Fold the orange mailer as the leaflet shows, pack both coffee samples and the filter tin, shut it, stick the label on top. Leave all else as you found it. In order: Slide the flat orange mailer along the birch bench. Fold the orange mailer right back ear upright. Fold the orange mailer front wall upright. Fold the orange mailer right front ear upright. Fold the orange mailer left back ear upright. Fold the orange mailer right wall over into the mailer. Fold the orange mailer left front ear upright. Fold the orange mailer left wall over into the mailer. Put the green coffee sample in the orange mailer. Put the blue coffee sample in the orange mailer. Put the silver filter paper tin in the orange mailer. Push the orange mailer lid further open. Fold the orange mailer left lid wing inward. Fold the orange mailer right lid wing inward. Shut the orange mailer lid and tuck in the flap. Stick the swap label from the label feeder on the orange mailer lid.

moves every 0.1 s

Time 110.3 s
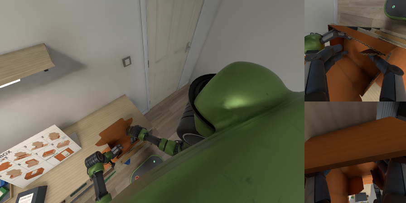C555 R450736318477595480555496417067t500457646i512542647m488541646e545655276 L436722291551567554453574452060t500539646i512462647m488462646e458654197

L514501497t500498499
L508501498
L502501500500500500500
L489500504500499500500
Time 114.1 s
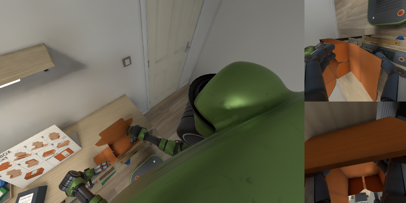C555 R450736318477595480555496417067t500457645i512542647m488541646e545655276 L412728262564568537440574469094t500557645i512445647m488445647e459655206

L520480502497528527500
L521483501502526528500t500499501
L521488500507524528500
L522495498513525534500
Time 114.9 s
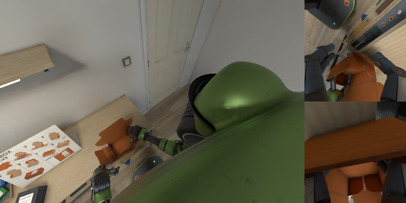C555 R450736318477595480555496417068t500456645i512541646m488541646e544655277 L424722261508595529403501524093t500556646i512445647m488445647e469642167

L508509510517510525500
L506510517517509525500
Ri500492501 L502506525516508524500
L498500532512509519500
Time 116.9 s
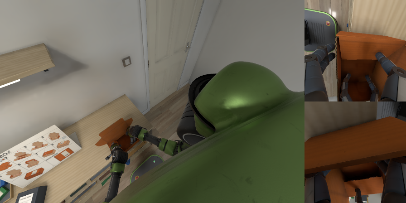C555 R450736318477595480555496417067t500457645i512542646m488541646e545655276 L432727290486599505433487573095t500558645i512445647m488445647e449653191

L497529501487495493500
L493523496t500497501
L489513492496498498500
L488506490
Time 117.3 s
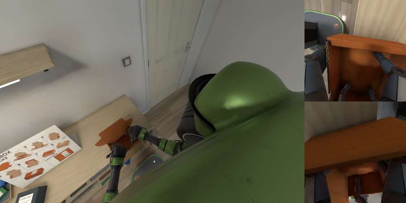C555 R450736317476595480555496417067t500458645i512543647m488541646e545655276 L430734289492600494430498571093t500556646i512445647m488445647e450655197

Ri500491501 L488504489
L487503488
L486502487
L487500488t500501500
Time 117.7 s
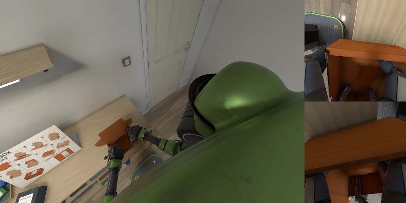C555 R449736317476595479555496417067t500457646i512542647m488541646e544655276 L427734287492600495431498573093t500555646i512445647m488445647e451654195

Ri500491501 L489499490
hold
L494499496
hold
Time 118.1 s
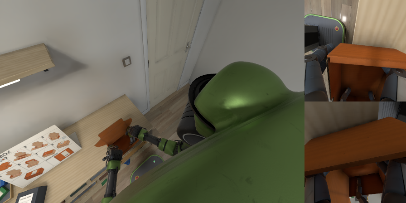C555 R449736317476595479555496417068t500456646i512541646m488541646e545655276 L426734285493600494431500572093t500555646i512445647m488445647e452654194

hold
L494490498492497496500
L492481498484497492500
Rt500499500 L492475501480497489500t500502499
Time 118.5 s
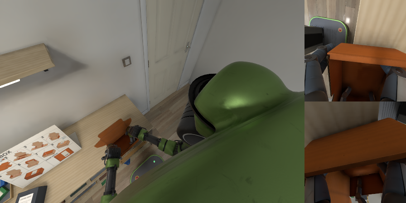C555 R449736318476595479555496417068t500455646i512539646m488541646e545655276 L425731285497599485431509572092t500555646i512445647m488445647e452655198

Ri500496502 L494476504480498490500
Rt500501500 L495479504483499492500
Ri500497502 L496483503487499495500
Ri500497502 L497489502492499497500t500501500
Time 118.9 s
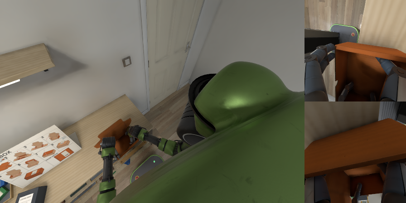C555 R449736317476595479555496417067t500456645i512539646m488541646e545655276 L425724285509593465434532568095t500557645i512445647m488445647e450656210

Ri500498502 L497494500
Rt500501501
Ri500499502 Lt500499500
Rt500502500
Rt500502500i500500502 L497499500t500495500i500504500m500505500
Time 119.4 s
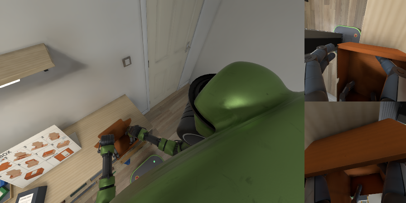C555 R449736317476595479555496417067t500456646i512540646m488541646e545655276 L425723285510592462435535567096t500557645i512445647m488445646e450656212

L494499501499498501500t500487500i500512500m500512500
Ri500500502 L490498502498498500500
Ri500500502 L490499502497498499500t500491500i500505500m500505500
L491499502497498499500t500481498i500513499m500513499
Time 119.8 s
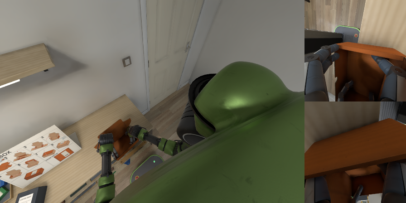C555 R449736317476595479555496417066t500458645i512540646m488541646e545655276 L423723286512591460435538566074t500546645i512455647m488455646e449656214

Ri500501501 L493499502496498499500t500472495i500521497m500522497
Ri500501502 L494500502496498499500t500501500i500501500m500500501
L496501501497498499500t500510502i500493501m500492501
Rt500499501 L497502501t500518502i500489501
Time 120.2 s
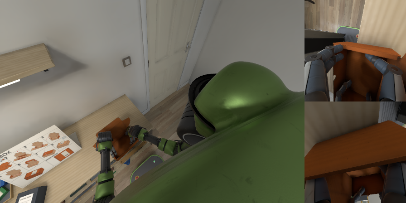C555 R449736318476595479555496417065t500459645i512542646m488541646e545655276 L422723287515589457435542564057t500535645i512462646m488462647e448655218

Ri500500502 L497505500500499501500t500515501i500495500
Rt500498501 L497507499502499502500t500512500
L498509499503499503500
L498510498503499504500
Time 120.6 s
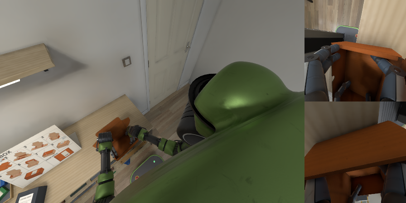C555 R449736318476595479555496417067t500458646i512543647m488541646e544655276 L421724288514590459435539565072t500546646i512455646m488457647e448655217

Rt500498500 L499511498503499504500t500504500i500502501m500501500
L499512497t500495499i500507501m500504500
Rt500498500i500497501 L499512497502499503500t500489499i500511502m500508500
Lt500484498i500515501m500511499
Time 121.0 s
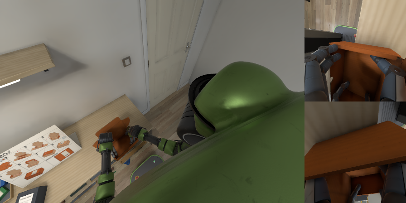C555 R449736318476595479555496417067t500458645i512543646m488541646e544655277 L421725288512591460434537565069t500542646i512453644m488461647e448655217

Lt500489498i500514501m500506499
Rt500498501i500497502 Lt500497500i500512502m500500499
Ri500496502 Lt500504500i500510502m500496500
R504512499t500497501 L500509497t500505501m500495501
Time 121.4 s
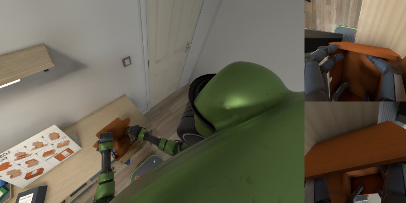C555 R449736318476595480555496417067t500458645i512543646m488541646e544655276 L421725288512591459434538565058t500534645i512452644m488465646e448655218

R504505499 L502504498t500506501i500508503m500495501
R503497498 L504497500t500509501i500505503m500494501
R497490494501499501500t500498500i500496501 L506485500t500511500i500503502m500494500
R487486488503498505500 L506472498t500509500m500495500
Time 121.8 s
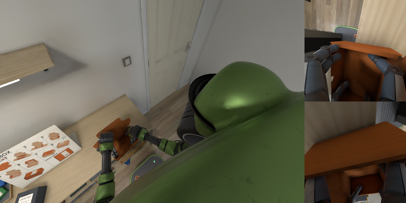C555 R451735316477595480555496417068t500455646i512540648m488541646e547655275 L423723287511591460433537565067t500541646i512456646m488458647e449655215

R473488478506497509500t500501499i500501499 L503460492
R462496469507496513500i500502499 L499456484502497501500t500502500
R458503470507496513500t500502500i500503499 L492461479502488501500
R460507478505497511500 L485471477503476500500
